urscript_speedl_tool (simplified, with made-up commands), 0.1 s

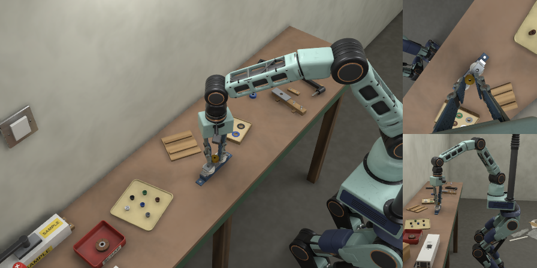R 39 1116 942, 0 100 0, -96 0 -27, 26. Base. Camera 1186, 0 73 68, 100 0 0

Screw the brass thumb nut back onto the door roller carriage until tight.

speedl(in_tool([-0.001, 0.003, 0.000, -0.04, 0.00, 2.14]), a=5)
rq_move(254)
set_base([0.000, 0.000, 0.00])
